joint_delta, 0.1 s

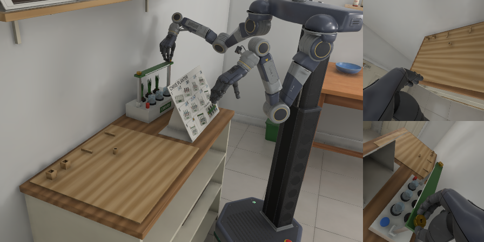R joints 77 63 -38 53 72 -100 -77, 412 -582 276, -1 -1 -100, 77 64 -1, 19, tips 15 29 123, 24 63 125, 6 63 124, -9 40 63, -21 39 57. L joints -13 26 1 126 -8 -115 5, 429 145 325, 0 0 -100, -100 0 0, 96, tips 15 12 123, 21 -106 124, 4 -106 125, -13 -107 122, -28 -104 102. Torso joints 776. Base. Camera 1070 1239 835, -34 -83 -45, -93 36 5

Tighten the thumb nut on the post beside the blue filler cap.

R548411514672400589769486t503520494i498490497m500490496r499500498l501500498 L500500500499500501500500 B500500500
